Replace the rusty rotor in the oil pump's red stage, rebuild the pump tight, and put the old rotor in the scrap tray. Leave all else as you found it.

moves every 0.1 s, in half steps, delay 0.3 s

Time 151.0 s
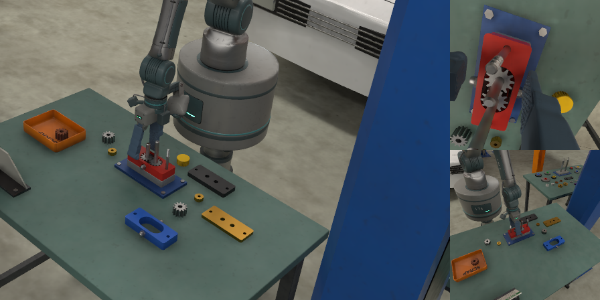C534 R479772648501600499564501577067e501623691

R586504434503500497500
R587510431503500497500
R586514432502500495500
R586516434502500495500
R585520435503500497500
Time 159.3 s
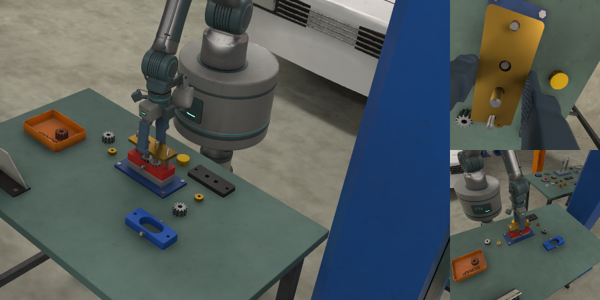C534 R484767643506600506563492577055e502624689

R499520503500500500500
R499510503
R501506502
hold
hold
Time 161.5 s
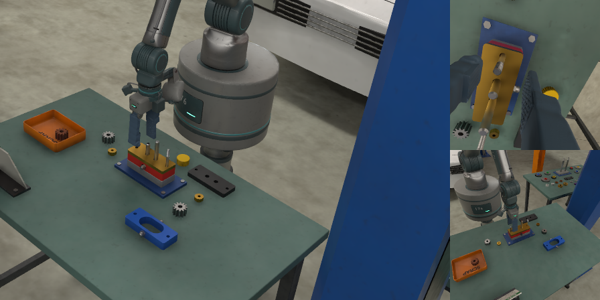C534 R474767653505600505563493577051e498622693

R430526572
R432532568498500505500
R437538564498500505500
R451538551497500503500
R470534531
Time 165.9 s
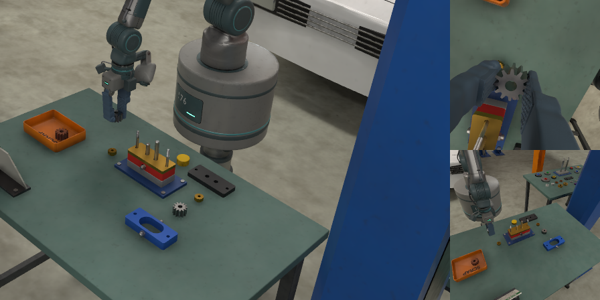C534 R453764672499600500564501577031e487619707

R572476423
R570494426
R562518434
R546536452
R524540476
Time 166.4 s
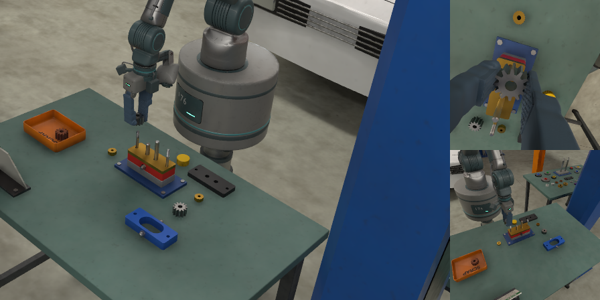C534 R471754652499600500564501577031e501615704

R508528494
R501512502
hold
R499498503500498500500
hold
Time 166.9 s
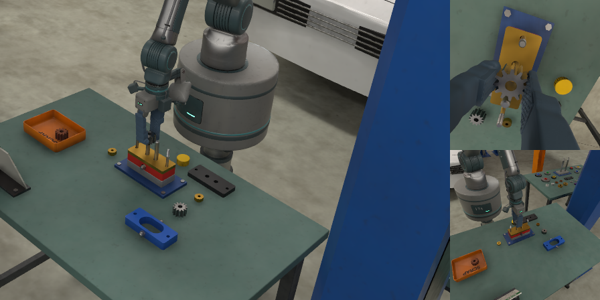C534 R479762643500600499564501577031e503620694

hold
R499502503
R499506503
R499510503
R499510503500502500500
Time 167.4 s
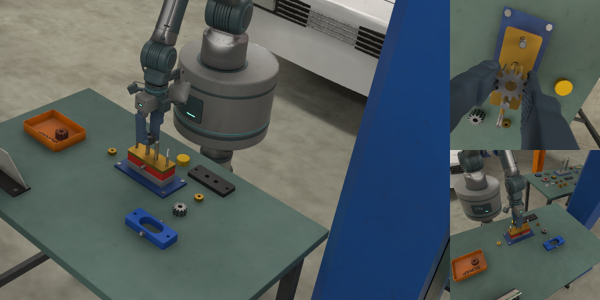C534 R479763643500600500563500578031e502621694

R500508504
R501506502
R501502502
hold
hold
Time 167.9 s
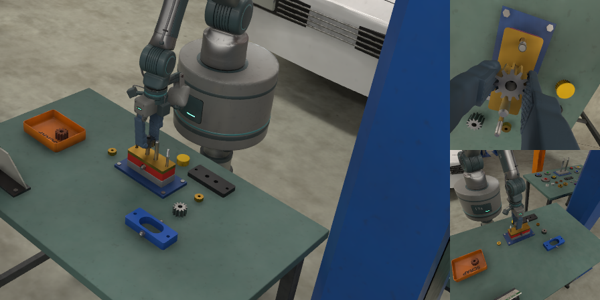C534 R479766643500600500564500577031e502622692

hold
hold
R500496504
hold
R500496504
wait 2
R499510503
R499522503
R499528503
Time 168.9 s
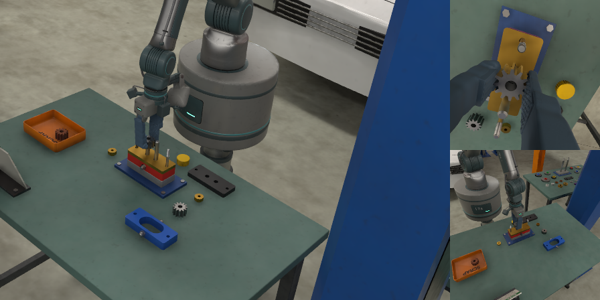C534 R479766643500600500564500577031e501622692

R499526503
R500520504
R500510504
R500504504
hold
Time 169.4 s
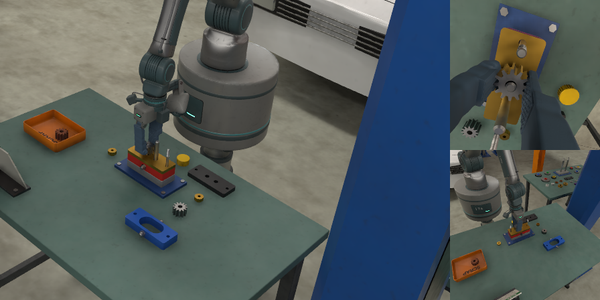C534 R478772643500600500564500577031e500626688

hold
R501496502
hold
hold
hold
R499498503500500500521
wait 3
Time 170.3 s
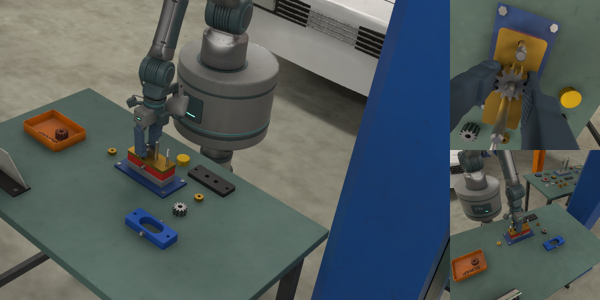C534 R479774643500600500564500577031e499627687

hold
hold
R502494504
R505486506
R507468510
R504440509
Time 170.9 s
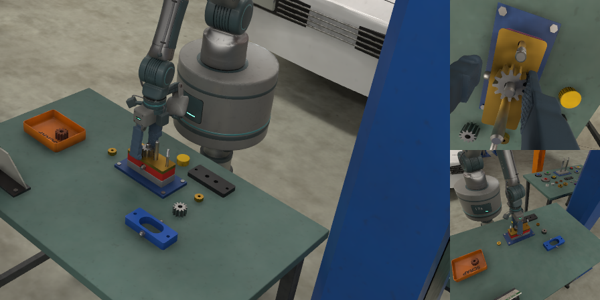C534 R478774643500600500564500577052e499627687

R506418499
R514412483
R526424462
R542452437
R552484421
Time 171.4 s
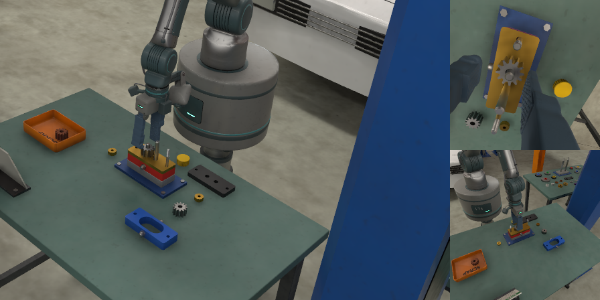C534 R479762644500600500564500577052e503620694

R557512417
R557528417
R556538420
R552548426
R548562432
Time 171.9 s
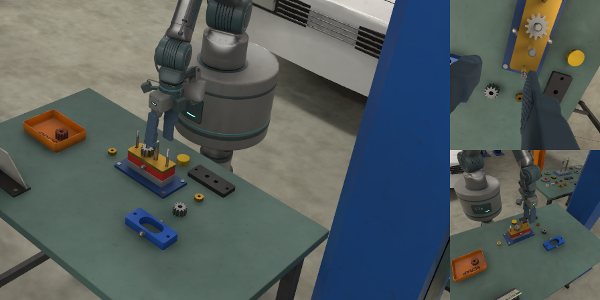C534 R490753627500600500564500577052e510621691

R541572440
R530582455
R521580473
R508562490
R503536497
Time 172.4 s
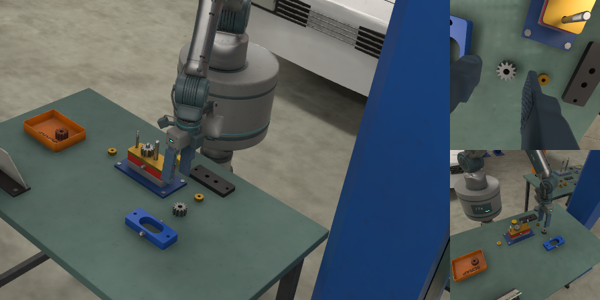C534 R504770606500600501564499577052e516639670

R501514502
hold
hold
hold
R499512503
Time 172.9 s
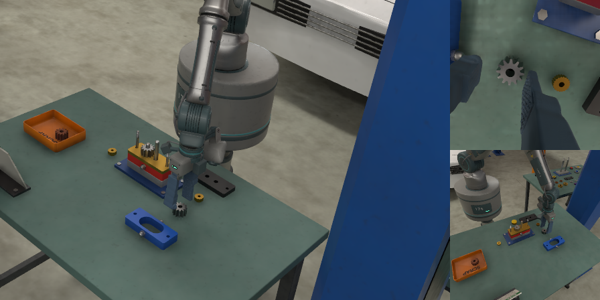C534 R506782603500600500564500577052e516645665

R501526502500498500500
R500538500
R500536500
R497524499
R497508497
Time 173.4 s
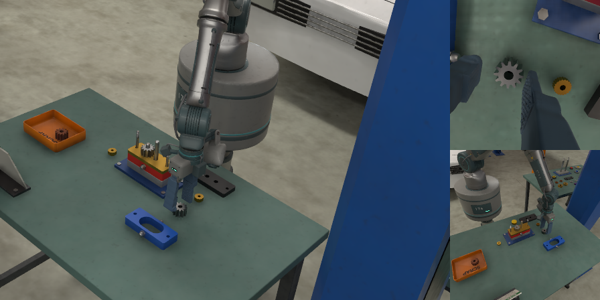C534 R506785603500600500563500577052e515647664

R497500499
hold
hold
R499498503498500501460
R499498503498500501460
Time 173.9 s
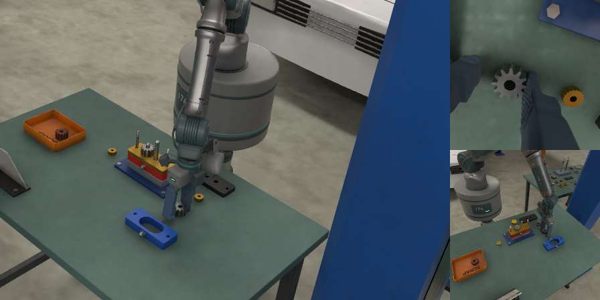C534 R506791602500600500563500578052e515651661

R501496502500500500460
R501496502
R502496504500500500466
hold
R499494503
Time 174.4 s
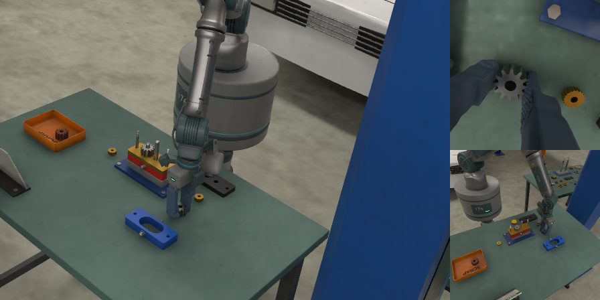C534 R505791602500600500563500578031e515651661

R499480503
R499460503
R495428509
R490404518
R482394532
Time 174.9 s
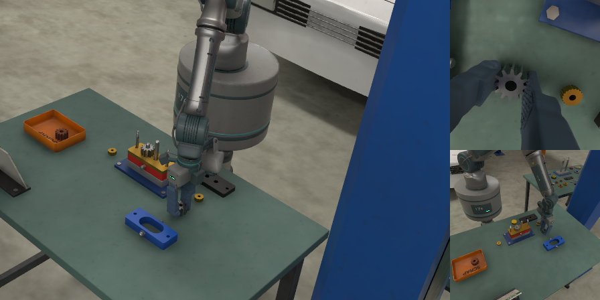C534 R505788602500600500563500578031e515651662

R476400548
R466412564
R458424576
R451440586
R449454591
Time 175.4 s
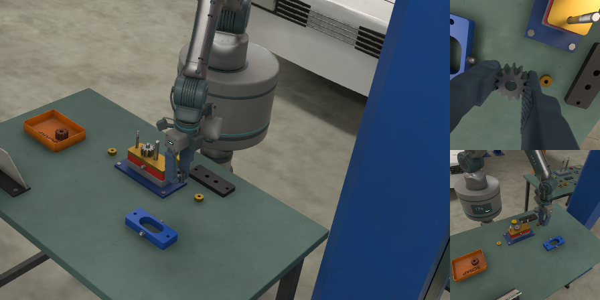C534 R501765609500600499563501578031e514634674

R450470593
R454486587
R468506561
R484520532
R494518511
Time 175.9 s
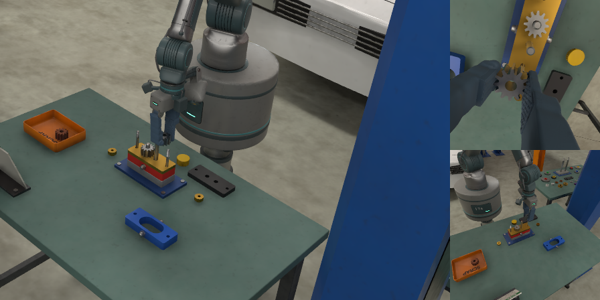C534 R489753632500600499563501578031e510619693

hold
hold
hold
R499502503
R499508503497502499500
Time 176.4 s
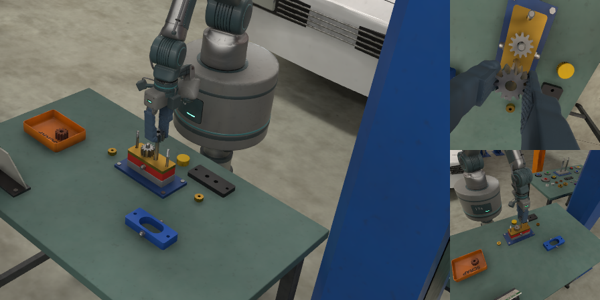C534 R485756638500600500563500578031e507618695

R501510502
R501508502
R502508504
R500506504
R499502503
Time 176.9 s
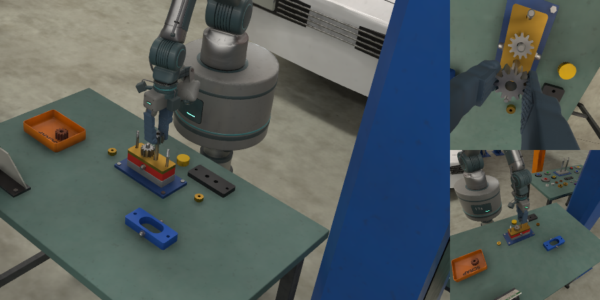C534 R485758638500600499564501577031e507619694

hold
hold
hold
R502512504
R502526504
R499540503
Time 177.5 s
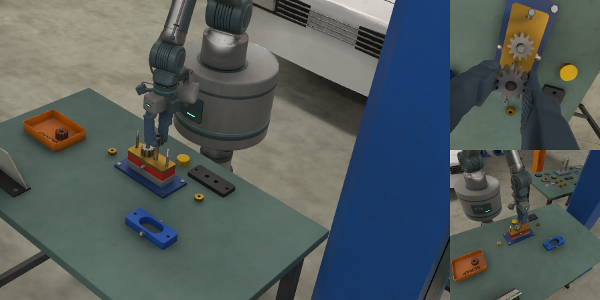C534 R485760638500600499564501577031e506620693

R499546503
R500544504
R502534504
R502520504
R500510504
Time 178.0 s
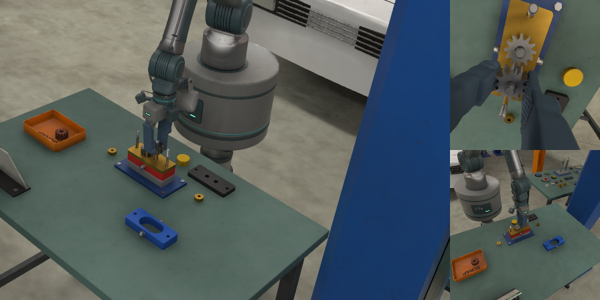C534 R485768638500600499564500577031e504624688

R499502503
hold
hold
R501496502
hold
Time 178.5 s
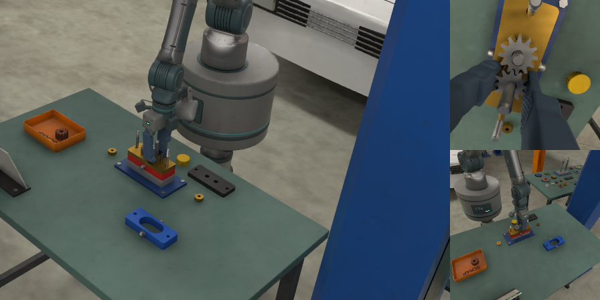C534 R485773638500600499564501577031e503627685

hold
hold
R499498503500500500521
hold
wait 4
R502494504
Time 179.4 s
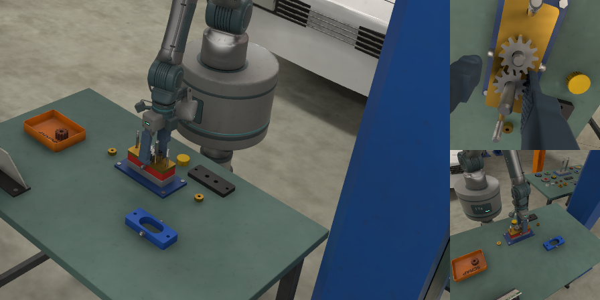C534 R485774638500600499564500577052e503627684

R506488508
R507472510
R503444507
R501422497500500500516
R501414482
R500430461
R498462433
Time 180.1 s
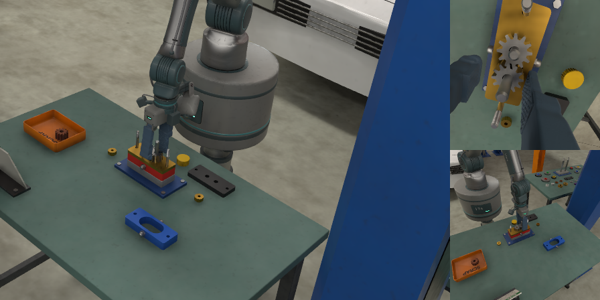C534 R486768639500600499564501577052e505623689

R498494413
R499520406
R500536408
R499544410
R499550412
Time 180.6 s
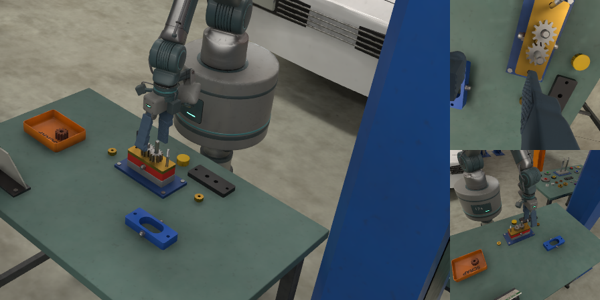C534 R485754625500600499564500577068e507622689

R498554415
R499560421
R499564430
R499562445
R499550470
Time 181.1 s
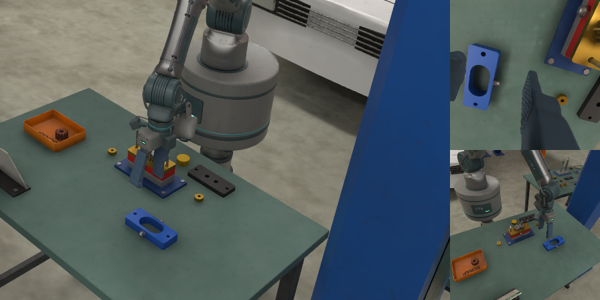C534 R485768599500600500564500577068e505645668

R499532489
hold
R501500502
hold
hold
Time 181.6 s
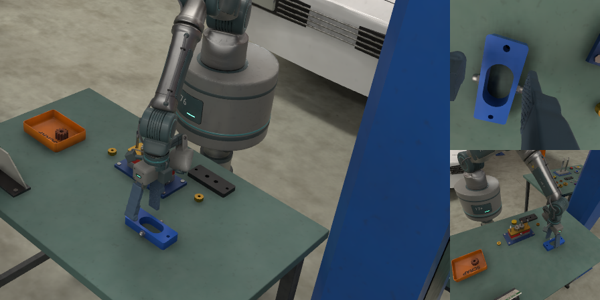C534 R485781588500600500564500577068e504656660

R498510501500498500500
R498524501
R500536500
R500536500
R498526501
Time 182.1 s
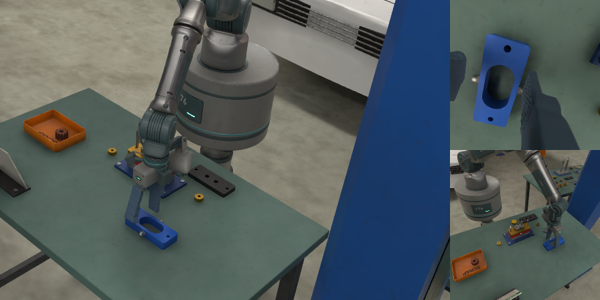C534 R485783588500600499563500577068e504657660

R498512501
R498502501
hold
hold
hold
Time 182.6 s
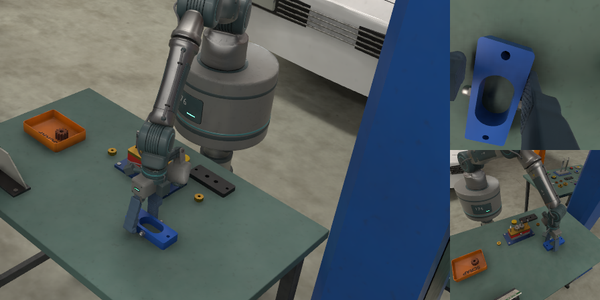C534 R484791587500600499563500578068e503663657

R502496504500500500460
R502496504500500500460
R501498502500500500460
R501498502500500500460
R499498503500500500490
R499498503500500500490
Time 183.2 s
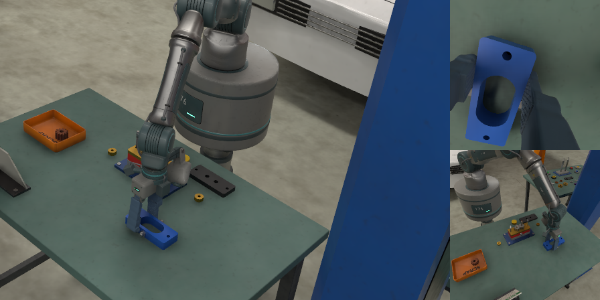C534 R484790587500600500563500577055e503663657

R499490503500500500490
R499476503
R500450509
R500424520498500501500
R497408537
R495408555
